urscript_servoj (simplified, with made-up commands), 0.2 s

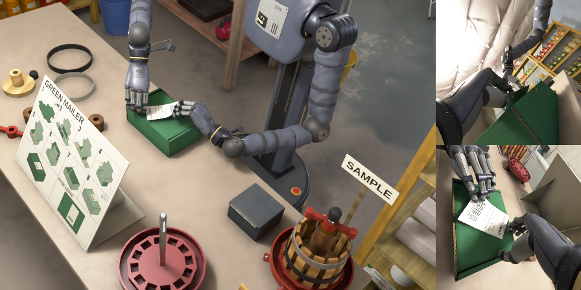R joints 72 42 -84 98 75 -49 -1, 556 -91 92, 2 -1 -100, 55 83 0, 51, tips 15 14 124, 20 80 126, 3 80 125, -12 81 122, -27 82 109. L joints 5 14 -15 94 119 -56 -106, 481 14 101, 42 -83 -37, 5 42 -91, 0, tips 15 -43 124, 22 -53 126, 4 -54 125, -12 -48 122, -28 -50 110. Torso joints 688. Base. Camera 1146 917 1140, -47 -50 -73, -79 61 10
right: servoj([1.2610, 0.7279, -1.4593, 1.7099, 1.3139, -0.8586, -0.0105])
right: rq_move(119)
right: set_thumb([0.015, 0.014, 0.124])
right: set_index([0.020, 0.080, 0.126])
right: set_middle([0.003, 0.080, 0.125])
right: set_ring([-0.012, 0.081, 0.122])
right: set_little([-0.027, 0.082, 0.109])
left: servoj([0.0884, 0.2517, -0.2539, 1.6462, 2.0810, -0.9820, -1.8498])
left: rq_move(255)
left: set_thumb([0.015, -0.043, 0.124])
left: set_index([0.022, -0.053, 0.126])
left: set_middle([0.004, -0.054, 0.125])
left: set_ring([-0.012, -0.048, 0.122])
left: set_little([-0.028, -0.050, 0.110])
set_torso([0.688])
set_base([0.000, 0.000, 0.0000])

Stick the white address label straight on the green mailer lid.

right: servoj([1.2386, 0.7251, -1.4624, 1.6909, 1.3081, -0.8352, -0.0286])
right: set_ring([-0.012, 0.080, 0.122])
right: set_little([-0.028, 0.082, 0.109])
left: servoj([0.0913, 0.2500, -0.2545, 1.6401, 2.0811, -0.9831, -1.8512])
left: set_thumb([0.018, -0.064, 0.115])
left: set_index([0.020, -0.039, 0.120])
left: set_middle([0.004, -0.046, 0.121])
set_base([0.000, 0.000, 0.0001])
